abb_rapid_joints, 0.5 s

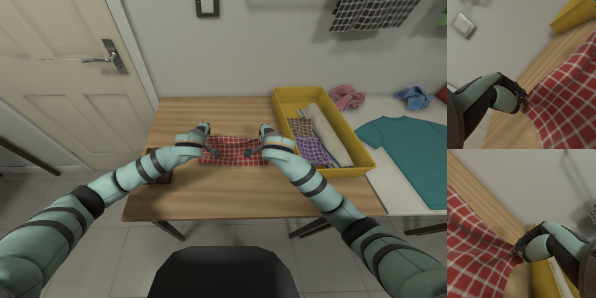R joints 31 26 -31 113 21 -94 79, 544 -147 69, 34 -3 -94, 94 -9 34, 0, tips 15 39 103, 18 47 105, 4 42 103. L joints 46 30 -48 104 25 -85 86, 563 65 60, 34 -4 -94, -93 10 -34, 0, tips 11 -41 101, 19 -46 105, 3 -46 105. Torso joints 234. Base. Head 0 46. Camera 143 0 550, 59 0 -81, 0 -100 0
T_ROB_R: MoveAbsJ [31.4,26.2,-30.9,113.0,21.2,-94.4,78.7], vmax, fine, tool0;
T_ROB_R: g_MoveTo 0.0;
T_ROB_R: Set_thumb [15.0,38.6,102.6];
T_ROB_R: Set_index [17.5,46.8,105.3];
T_ROB_R: Set_middle [4.2,42.1,103.3];
T_ROB_L: MoveAbsJ [46.0,30.2,-48.5,104.2,25.1,-84.7,85.8], vmax, fine, tool0;
T_ROB_L: g_MoveTo 0.0;
T_ROB_L: Set_thumb [10.9,-40.7,101.4];
T_ROB_L: Set_index [18.6,-46.2,105.0];
T_ROB_L: Set_middle [2.5,-46.4,104.8];
Set_torso [234.3];
Set_base [0.0,0.0,0.0];
Set_head [-0.1,45.8];

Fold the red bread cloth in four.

T_ROB_R: MoveAbsJ [32.3,26.4,-31.2,110.7,20.6,-92.1,78.3], vmax, fine, tool0;
T_ROB_R: Set_thumb [17.4,65.2,86.3];
T_ROB_R: Set_index [16.4,24.8,93.9];
T_ROB_R: Set_middle [3.9,35.4,99.5];
T_ROB_L: MoveAbsJ [47.1,30.2,-49.7,101.6,24.2,-82.2,86.0], vmax, fine, tool0;
T_ROB_L: Set_thumb [17.0,-64.4,86.9];
T_ROB_L: Set_index [16.6,-25.4,94.1];
T_ROB_L: Set_middle [3.9,-36.8,99.7];
Set_base [-0.2,0.0,0.0];
